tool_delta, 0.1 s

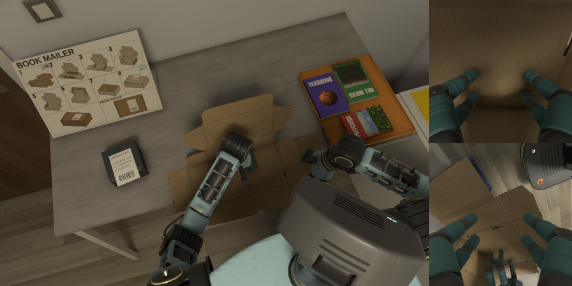R 203 1028 384, -29 95 11, -21 5 -98, 61, tips 19 -39 131, 19 39 131, -19 39 131, -19 -39 131. L -17 1078 430, -3 99 11, -97 0 -25, 62, tips 18 39 131, 19 -39 131, -19 -39 131, -19 39 131. Base. Camera 1977, -8 90 44, 100 9 0

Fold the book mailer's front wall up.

R480560534519512472501t500500500i500500500m500500500 L502500512500499500501t500498500i500497501m500500500r500500500 B500500500
